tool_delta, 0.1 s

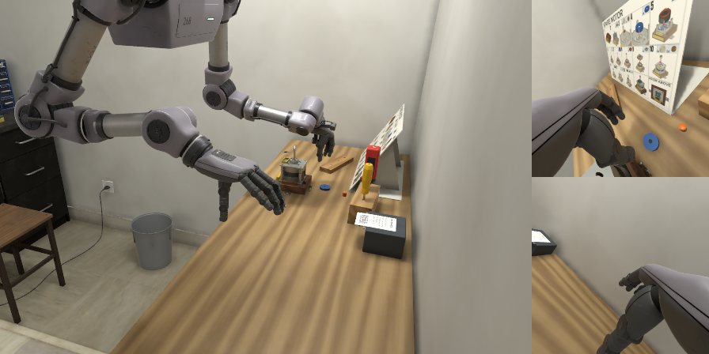R -18 371 664, 31 93 -18, 93 -34 -16, 96, tips 15 -12 123, 26 105 124, 5 106 125, -16 106 122, -40 102 103. L 232 521 1363, 1 100 0, -55 1 -84, 48, tips 15 -16 125, 23 -78 125, 5 -78 126, -11 -40 66, -27 -38 59. Base. Camera 658, 1 41 91, 100 -3 0

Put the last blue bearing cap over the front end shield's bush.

R500499500500500500500 L505498541500500500501t500500500m500500500r500500500l500500500 B500500500
